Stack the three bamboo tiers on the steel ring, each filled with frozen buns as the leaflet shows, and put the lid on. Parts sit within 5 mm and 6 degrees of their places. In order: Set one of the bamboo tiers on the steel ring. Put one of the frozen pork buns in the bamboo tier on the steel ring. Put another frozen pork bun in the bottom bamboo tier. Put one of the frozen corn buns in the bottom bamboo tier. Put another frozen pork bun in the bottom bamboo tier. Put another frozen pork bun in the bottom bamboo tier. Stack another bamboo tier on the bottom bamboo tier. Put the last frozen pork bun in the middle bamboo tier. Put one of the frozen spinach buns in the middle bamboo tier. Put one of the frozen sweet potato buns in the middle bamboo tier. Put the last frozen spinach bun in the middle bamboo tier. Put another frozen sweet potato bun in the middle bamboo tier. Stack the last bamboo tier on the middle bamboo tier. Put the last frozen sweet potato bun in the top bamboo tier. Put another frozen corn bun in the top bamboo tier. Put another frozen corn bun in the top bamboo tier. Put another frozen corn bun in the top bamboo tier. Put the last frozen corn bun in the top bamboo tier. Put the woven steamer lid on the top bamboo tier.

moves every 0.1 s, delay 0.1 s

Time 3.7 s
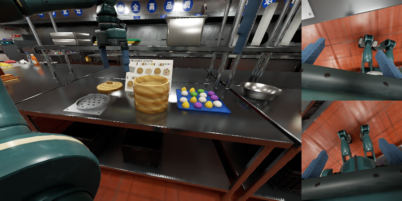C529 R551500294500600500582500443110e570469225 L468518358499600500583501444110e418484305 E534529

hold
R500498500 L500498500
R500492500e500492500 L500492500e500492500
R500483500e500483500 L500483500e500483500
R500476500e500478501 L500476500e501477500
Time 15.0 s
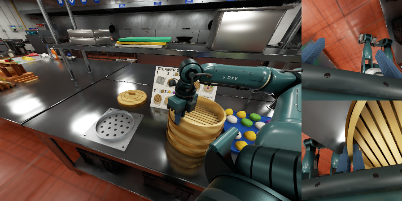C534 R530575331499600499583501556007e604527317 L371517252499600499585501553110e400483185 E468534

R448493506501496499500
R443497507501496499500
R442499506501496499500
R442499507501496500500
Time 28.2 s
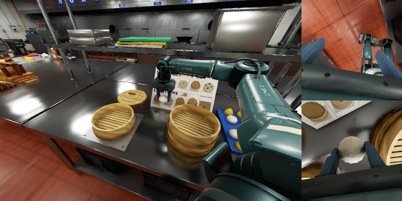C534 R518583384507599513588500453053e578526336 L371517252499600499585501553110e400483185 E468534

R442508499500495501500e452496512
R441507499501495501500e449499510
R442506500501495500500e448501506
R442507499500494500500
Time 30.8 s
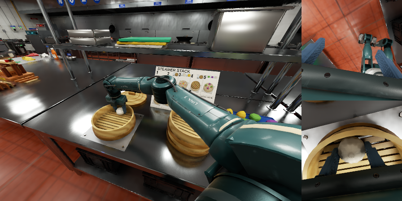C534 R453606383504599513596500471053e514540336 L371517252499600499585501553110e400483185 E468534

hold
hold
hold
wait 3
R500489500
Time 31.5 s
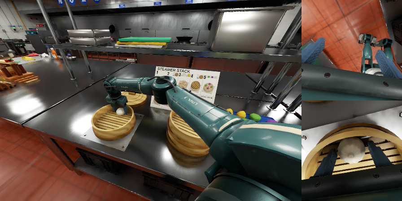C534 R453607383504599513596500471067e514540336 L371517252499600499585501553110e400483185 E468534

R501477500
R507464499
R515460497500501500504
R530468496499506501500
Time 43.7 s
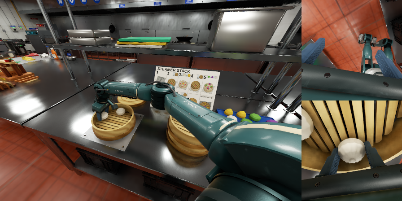C534 R429605370474596509471501404053e512546335 L371517252499600499585501553110e400483185 E468534

R500504500
R500501501500500500500
hold
hold
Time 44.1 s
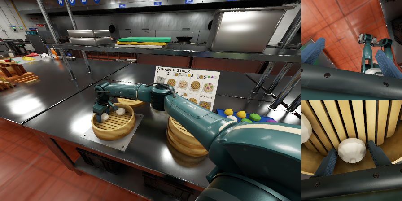C534 R429607371474596509471501404068e512547335 L371517252499600499585501553110e400483185 E468534

hold
R500488499
R501476499
R508463500
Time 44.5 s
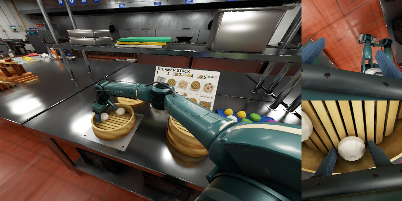C534 R429604370474596509471501404068e512546335 L371517252499600499585501553110e400483185 E468534

R517460499500500500497
R533466498499502499500
R547477496498503497500e548483515
R555484495498503496500
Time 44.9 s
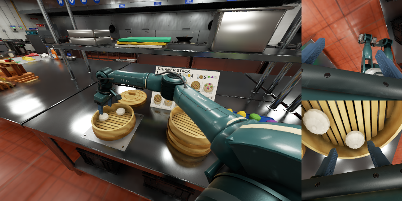C534 R437591370474596509470501405065e522539339 L371517252499600499585501553110e400483185 E468534

R557487495498503496500
R557488495498503497500
R558488496498503497500
R558488495498502497500
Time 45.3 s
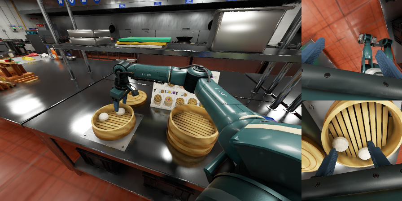C534 R463583368479597508465501406065e544534343 L371517252499600499585501553110e400483185 E468534

R558488495498502497500
R558487495498503497500
R557487495498503496500
R556487495498503496500
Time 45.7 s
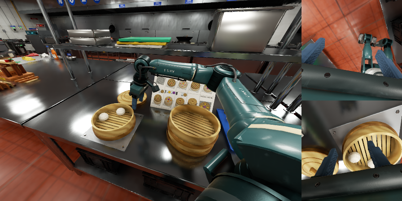C534 R487578365483598507461500408065e565532341 L371517252499600499585501553110e400483185 E468534

R557488495498503497500
R558488496498502497500
R557487496498502497500
R557488495498503496500
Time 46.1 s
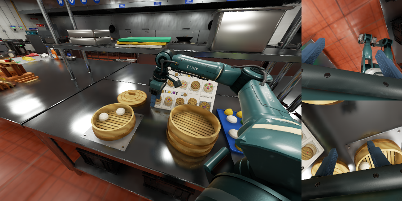C534 R507573364487599506458500409065e584532334 L371517252499600499585501553110e400483185 E468534

R558490494498503496500
R558493492498503497500
R558496491498503497500
R558499490499502497500
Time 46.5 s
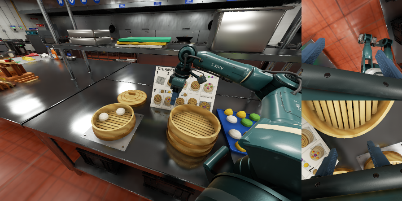C534 R534569360491600504454500411065e599534323 L371517252499600499585501553110e400483185 E468534

R557501488498502497500
R556505486498503497500
R556509485498503497500
R556512484498503497500e522513459
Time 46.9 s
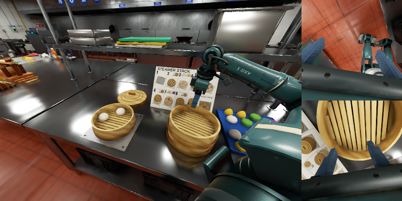C534 R558570355495600503451500413065e612538308 L371517252499600499585501553110e400483185 E468534

R554514483498503497500e518514460
R552516482498503497500e516509459
R552517481498503497500e515499455
R552518481498503497500e512489455
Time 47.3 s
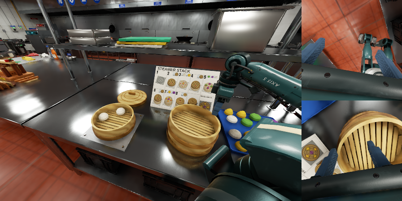C534 R580576348499600500447500415065e620542290 L371516252499600499585501553110e400482185 E468534

R553517481498503497500e509487457
R553517481498503497500e506492461
R552517481499503497500
R553517481499503497500
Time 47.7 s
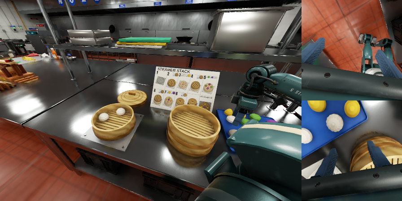C534 R602583340503600497444499417065e624539272 L371517252499600499585501553110e400482185 E468534

R552517481498502497500
R552517482498502497500e500501478
R552517481498503498500
R552517481499503498500
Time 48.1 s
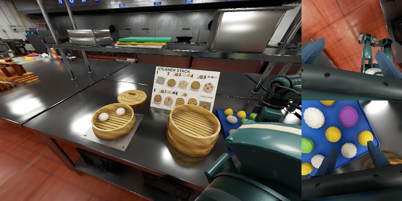C534 R624590332507600495441500419065e624538261 L371517252499600499585501553110e400483185 E468534

R552517481499503497500
R548515483499503497500e500503492
R541513486499502497500
R530510490499501498500
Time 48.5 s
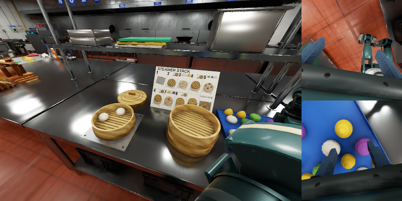C534 R645597324509599492437500422065e624538255 L371517252499600499585501553110e400482185 E468534

R520506493499501498500
R510503496
hold
hold
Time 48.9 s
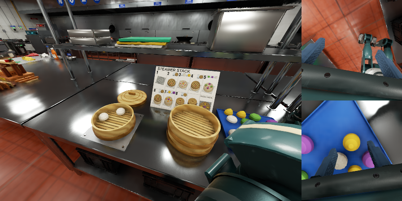C534 R653599321511599491437500423065e624538255 L371517252499600499585501553110e400483185 E468534

hold
R500506501502500503500
R500512502504500505500
R500517502506500507500
R499521502507500508500
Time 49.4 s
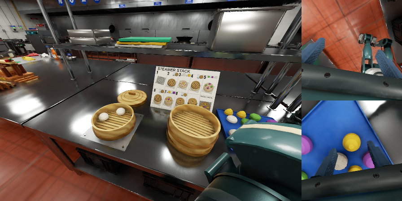C534 R653601321509599493437500423065e624540254 L371517252499600499585501553110e400483185 E468534

R499523501e499515498
R500522501e499514501
R500517501e499510501
R500512500500500500460e500504502
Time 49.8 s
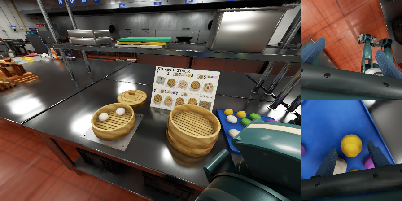C534 R652610322501600500437500423065e623546253 L371517252499600499585501553110e400483185 E468534

R500507500500500500460
R500503500500500500460
R500501500500500500460
R500500500500500500490
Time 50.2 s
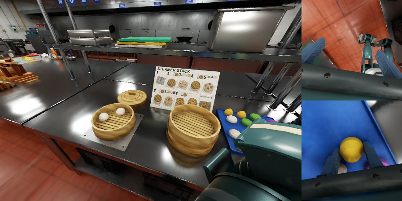C534 R652614322501600500437500423048e623547254 L371517252499600499585501553110e400483185 E468534

R500500500500500500490
R500500500500500500490
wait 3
R500489499
R499477500
R491466505500499500500
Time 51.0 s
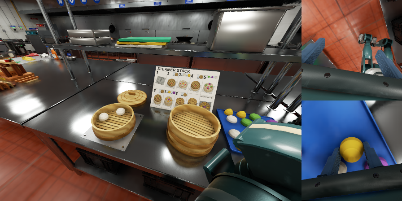C534 R652611322501600500437500423048e623546254 L371517252499600499585501553110e400483185 E468534

R481463510500498500500e501489501
R468469517500496500500e501492504
R458477523500494501500e502495512
R453483525500493501500e502497515
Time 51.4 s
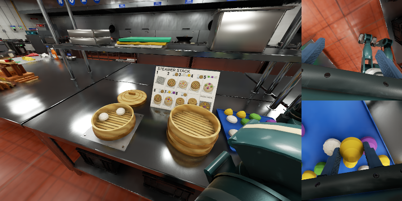C534 R643597327501600500440501420048e624541254 L371517252499600499585501553110e400483185 E468534

R451484526500493500500e502498519
R451484526500493500500e502496523
R451484526500493501500e501498529
R452484526500493501500e500499532
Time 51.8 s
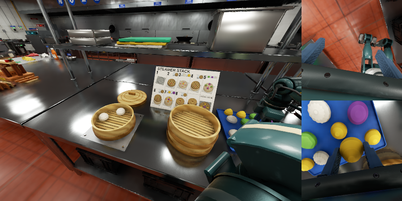C534 R625592337501600500447501415048e624540262 L371517252499600499585501553110e400483185 E468534

R452483525500493500500e499497534
R452484525500493500500e497497537
R451483526500494500500e495498540
R452483526500494500500e492499542
